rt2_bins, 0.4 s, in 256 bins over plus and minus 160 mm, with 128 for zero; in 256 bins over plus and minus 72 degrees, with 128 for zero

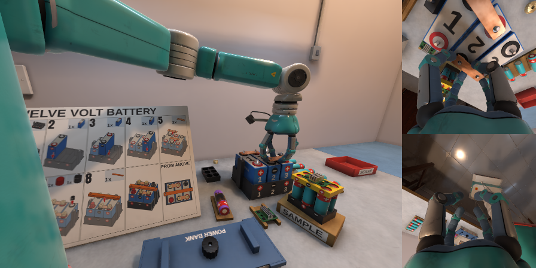R 350 -375 283, 0 0 -100, -82 58 0, 31, tips 0 -23 124, 22 0 123, 0 22 123, -22 0 123. L 564 175 118, 0 0 -100, 50 87 0, 16, tips 0 14 124, 38 0 123, 0 -15 124, -39 0 123. Base. Head 46 14. Camera 142 67 283, 67 70 -25, 72 -70 0

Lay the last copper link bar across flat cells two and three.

0 128 128 128 128 128 128 193 128 128 128 128 128 128 128 128 128 128 128 128 128 128 126 128 128 128 254 128 128 128 128 128 128 128 128 128 128 128 128 128 128 128 128 128
